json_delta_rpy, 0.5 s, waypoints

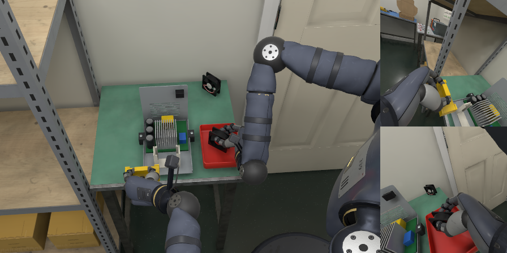R 481 -119 74, 81 -15 -56, -14 -99 6, 20, tips 15 29 124, 23 64 125, 6 64 125, -10 43 56, -22 41 51. L 593 153 157, 44 -68 -59, -83 -55 1, 16, tips 15 -27 124, 14 -70 125, 6 -45 63, -10 -43 56, -22 -42 51. Base. Camera 232 532 981, 30 -55 -78, -87 -49 0

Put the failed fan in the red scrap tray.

{"right": {"position": {"x": 0.2, "y": -0.1, "z": -8.6}, "rotation": {"roll": 0.3, "pitch": 0.9, "yaw": 0.1}, "grip": 0.30, "thumb": {"thumb_x": 0.0, "thumb_y": -5.0, "thumb_z": 0.3}, "index": {"index_x": 0.3, "index_y": 4.8, "index_z": 0.1}, "middle": {"middle_x": 0.2, "middle_y": 4.8, "middle_z": 0.3}, "ring": {"ring_x": -0.1, "ring_y": 0.3, "ring_z": -0.2}, "little": {"little_x": 0.4, "little_y": 0.0, "little_z": 0.0}}, "left": {"position": {"x": -0.4, "y": -0.6, "z": -0.3}, "rotation": {"roll": 0.2, "pitch": -0.4, "yaw": -0.1}, "grip": 0.02, "thumb": {"thumb_x": 4.5, "thumb_y": -41.0, "thumb_z": -19.0}, "index": {"index_x": 9.1, "index_y": 45.0, "index_z": -23.0}, "middle": {"middle_x": 0.0, "middle_y": 0.0, "middle_z": -0.1}, "ring": {"ring_x": -0.1, "ring_y": -0.3, "ring_z": -0.2}, "little": {"little_x": 0.4, "little_y": 0.0, "little_z": 0.0}}}
